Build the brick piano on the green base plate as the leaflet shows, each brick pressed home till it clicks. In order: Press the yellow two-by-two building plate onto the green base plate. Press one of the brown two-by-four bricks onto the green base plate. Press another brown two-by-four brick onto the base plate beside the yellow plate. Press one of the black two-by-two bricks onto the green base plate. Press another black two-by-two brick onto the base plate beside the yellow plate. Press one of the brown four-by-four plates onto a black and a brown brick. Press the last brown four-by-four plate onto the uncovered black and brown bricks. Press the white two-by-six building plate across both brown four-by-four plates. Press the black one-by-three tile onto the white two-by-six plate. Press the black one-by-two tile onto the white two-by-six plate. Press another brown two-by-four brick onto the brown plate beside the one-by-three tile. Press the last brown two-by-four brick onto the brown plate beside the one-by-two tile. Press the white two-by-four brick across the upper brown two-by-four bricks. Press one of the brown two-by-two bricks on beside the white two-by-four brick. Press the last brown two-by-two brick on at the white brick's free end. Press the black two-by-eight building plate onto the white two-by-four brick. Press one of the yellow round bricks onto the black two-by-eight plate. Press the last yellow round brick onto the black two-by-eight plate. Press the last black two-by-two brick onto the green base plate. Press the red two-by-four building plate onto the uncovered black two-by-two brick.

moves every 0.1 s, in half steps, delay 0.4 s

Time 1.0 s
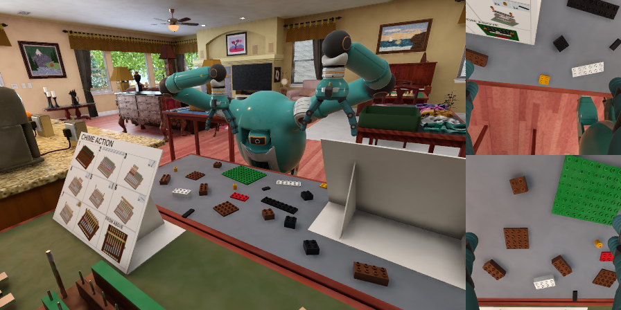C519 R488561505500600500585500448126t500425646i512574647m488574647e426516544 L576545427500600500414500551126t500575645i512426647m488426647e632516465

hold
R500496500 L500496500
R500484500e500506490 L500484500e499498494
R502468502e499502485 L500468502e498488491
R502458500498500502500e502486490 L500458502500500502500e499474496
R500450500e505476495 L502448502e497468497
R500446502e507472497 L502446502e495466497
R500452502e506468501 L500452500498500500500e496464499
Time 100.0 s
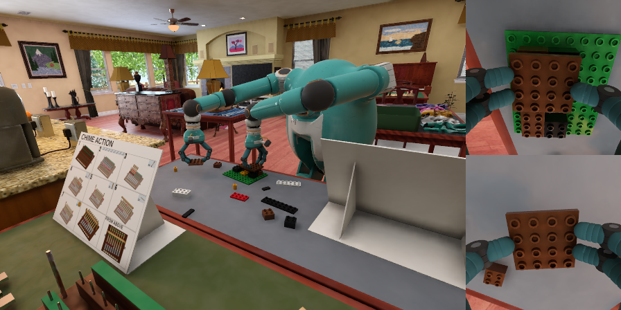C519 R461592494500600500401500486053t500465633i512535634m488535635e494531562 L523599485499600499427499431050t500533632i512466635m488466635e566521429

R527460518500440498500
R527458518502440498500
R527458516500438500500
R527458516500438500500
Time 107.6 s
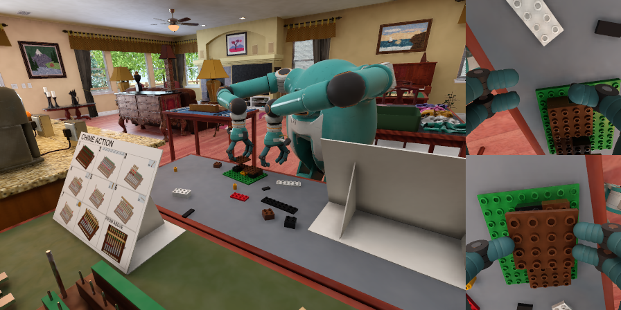C519 R509597500502600502572497569052t500465633i512534635m488534635e493531572 L542594474500600500415500447042t500530630i512471631m488471631e579516413

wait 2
R502504500498502500500
R504510501
R502512502498502500500
R502512500
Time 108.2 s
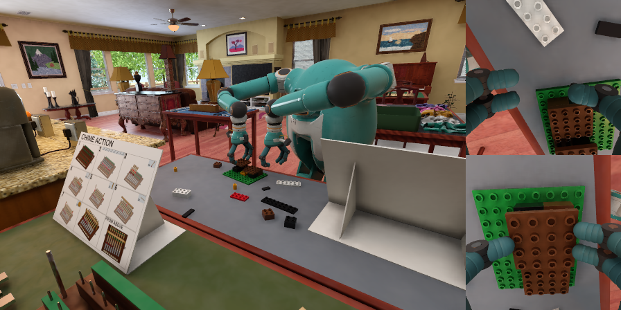C519 R509599500502600502571497571052t500465633i512534635m488534635e493531571 L542594474500600500415500447042t500530630i512471631m488471631e579516413

R500510500
R500508498
hold
R502504500
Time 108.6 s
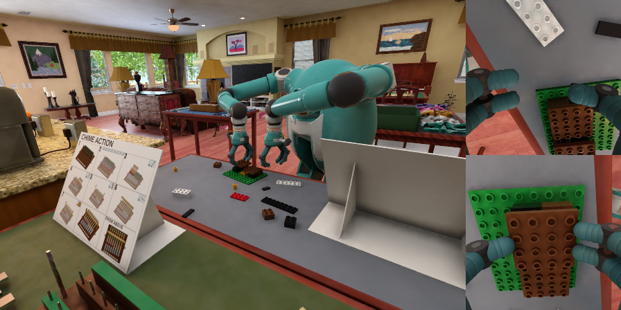C519 R510601501502600501572498570052t500465633i512534635m488534635e493533572 L542594474500600500415500447042t500530630i512471631m488471631e579516413

hold
R500504500
R500504500
R500504500
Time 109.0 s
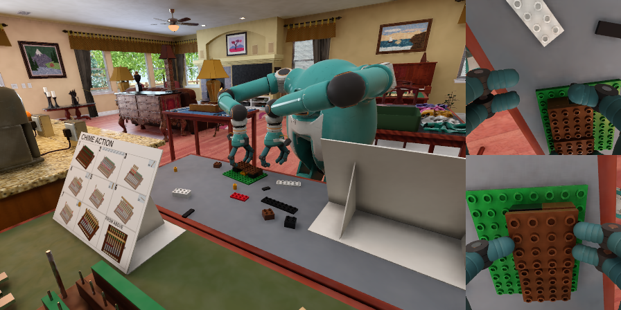C519 R510602500502600501571498570052t500465633i512534635m488534635e493534572 L542594474500600500415500447042t500530630i512471631m488471631e579516413

L500500500
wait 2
R500512500t500506498i500495499m500496500
R500522500500500498500t500510496i500492498m500493499
R500528500t500512495i500490498m500490498
R500534500503500497500t500512496
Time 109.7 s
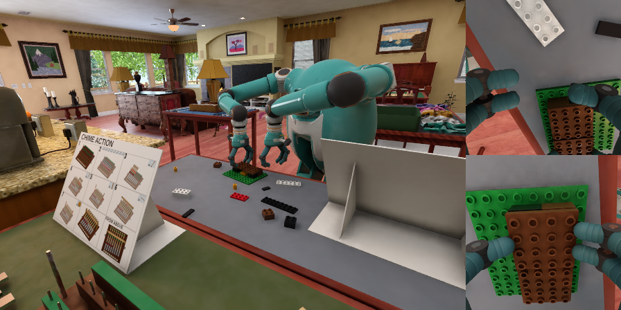C519 R510603500502600501572498570053t500465633i512535634m488534635e494534572 L542594474500600500415500447042t500530630i512471631m488471631e579516413

R502536502
R502534502
hold
hold
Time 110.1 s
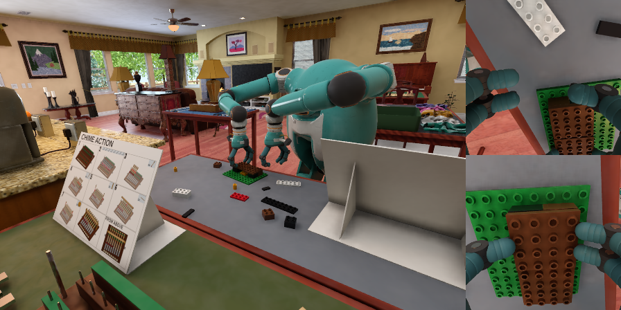C519 R510604500503600501571497570053t500466631i512536633m488536634e494535571 L542594474500600500415500447042t500530630i512471631m488471631e579516413

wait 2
R502520502500500502500
R503510503497500503500i500488499m500488499
R502504502t500509501i500491501m500491501
R502500502497500503500t500502505i500498504m500498504
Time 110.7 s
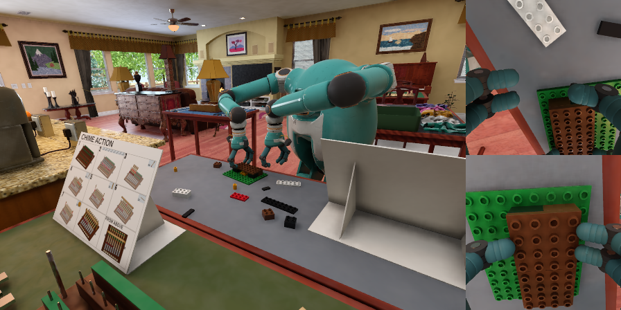C519 R510604500504600502571496570053t500466630i512536633m488536633e494535571 L543594474500600500415500447042t500530630i512471631m488471631e579516413

R502498502t500497506i500503505m500503505
R500498502t500494505i500504504m500504504
Ri500504503m500504503
Rt500494502i500501501m500501501
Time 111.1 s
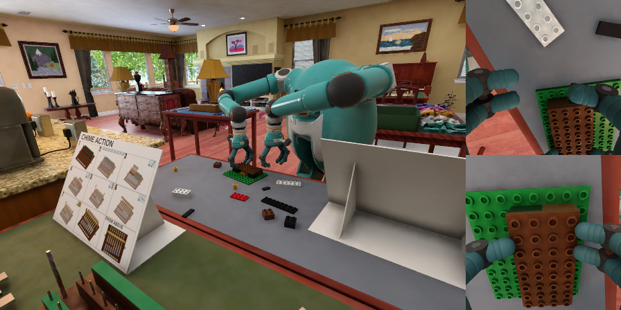C519 R510603500502600501571498570052t500466633i512535635m488535635e493534572 L542594474500600500415500447042t500530630i512471631m488471631e579516413

Rt500494501
R500504500t500497499
Rt500500499
Rt500501500
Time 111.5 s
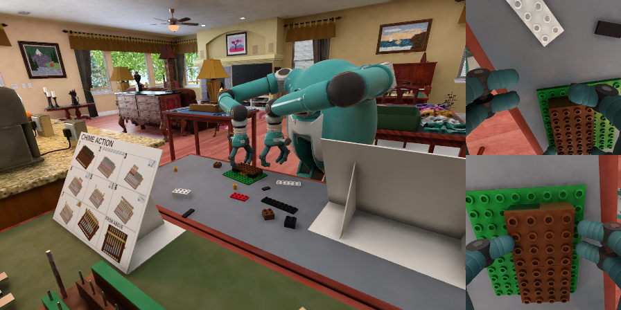C519 R510603500501600500571499570060t500462638i512539639m488539640e494534572 L542594474500600500415500447042t500530630i512471631m488471631e579516413

R500496500 L497502505500502500500
R500486500t500501501 L491506514
R498474502500506500500t500506496i500491491m500491491 L477510528500504500500
R495464503500516500500t500512492i500488491m500488491 L465514545500508500500e459510544
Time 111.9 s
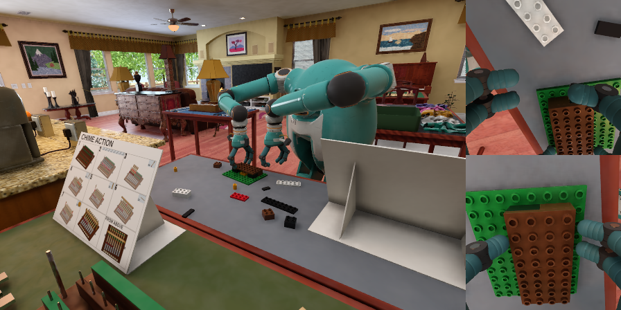C519 R510603500501600500571499570063t500459637i512539639m488539640e494534572 L542594474500600500415500447042t500530630i512471631m488471631e579516413

R482464508500528500500i500489493m500489493 L459520552500510500500e455512551
R461472516500542500500t500507496i500491498m500491498 L465526547500508500500
R446480520500552500500 L476530532500506500500
R437484523500556500500t500503500i500495500m500495500 L491528514
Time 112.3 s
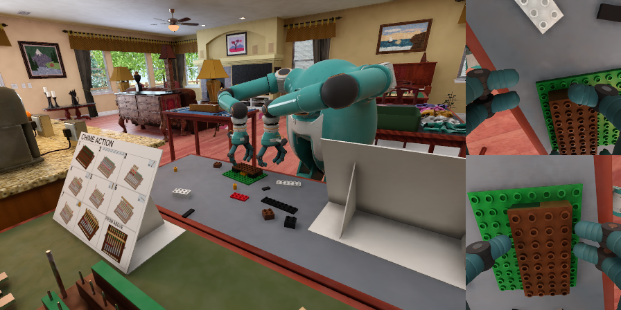C519 R509597500501600500575499566048t500466634i512531633m488531633e493531573 L537596480500600500413499450042t500530630i512471631m488471631e573518419

R442490522500552500500t500503500i500498500 L499522504502502500500
R453498518502542502500t500505500i500500499m500500499
R469506511500530502500i500499500m500499500
R485514505500520500500
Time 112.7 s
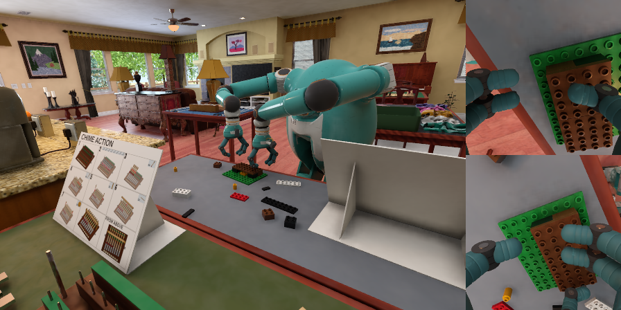C519 R498592504501600500594499534032t500473630i512522631m488522631e492528579 L532601487500600499411500454042t500530630i512471631m488471631e567522426

R496514501500512500500
hold
hold
hold
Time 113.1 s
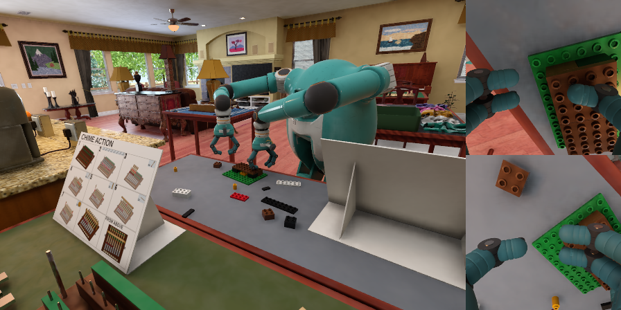C519 R491593507500600500600500510026t500478630i512521630m488521631e493528581 L531602487499600500411500455042t500530629i512471631m488471631e568522426

L502498498
Rm500501500 L502490498t500501502
Ri500501500 L500478500
L498472500t500499500
L500476500t500499499
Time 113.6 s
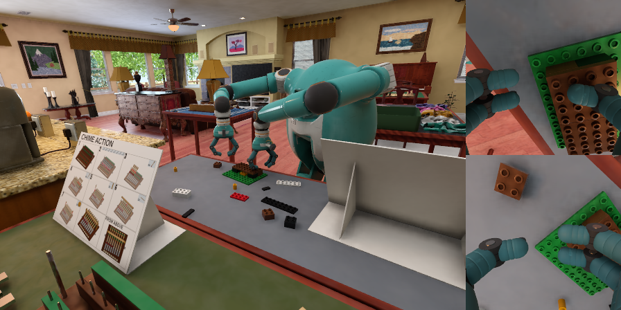C519 R491594507500600500600500508025t500478630i512520631m488520631e493529581 L532602487500600500411500455042t500530629i512471631m488471631e568522426

L502484500
hold
hold
hold
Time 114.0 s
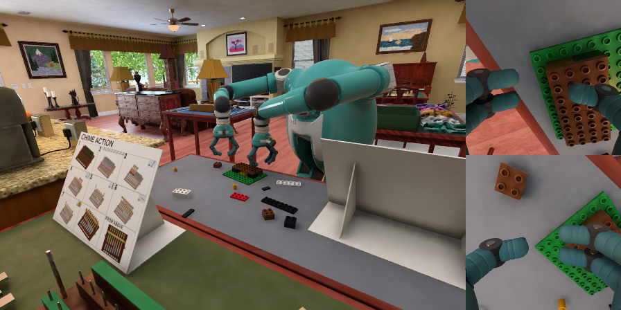C519 R491593507500600500600500508026t500478630i512521631m488521631e493529581 L532597487500600500411500455042t500530630i512471631m488471631e568519425

B500499502
B500496509
B500492520
B501487531
B501483541
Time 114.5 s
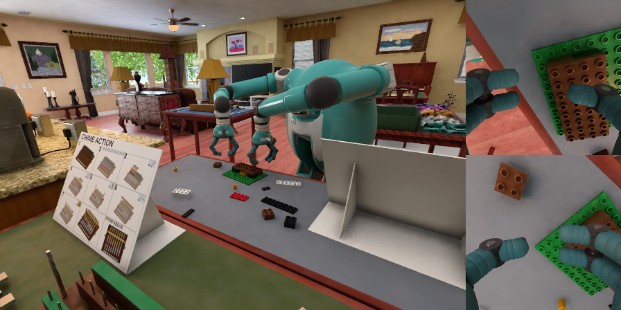C519 R491594507500600500600500508026t500478630i512521631m488521631e492529581 L532596487500600500411500455042t500530630i512471631m488471631e568519425

B501479550
B501476558
B502474564
B502472569
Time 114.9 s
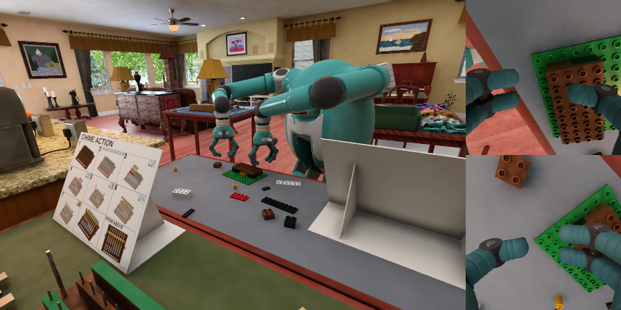C519 R490593502500600500599500515026t500478630i512521631m488521631e485529575 L532596485500600500414500448042t500530630i512471631m488471631e574519426

B502470574
B503468577
B503468578
L498500500 B503468577
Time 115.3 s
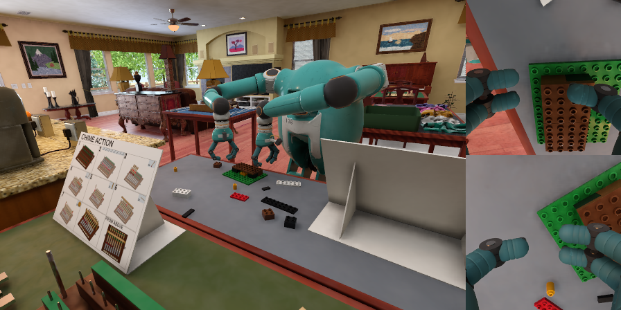C519 R490593489500600500594500533026t500478630i512521631m488521631e471529559 L535596480500600500425500434042t500530630i512471631m488471631e587519431

B502469575
B502471572
B502473567
B502475561
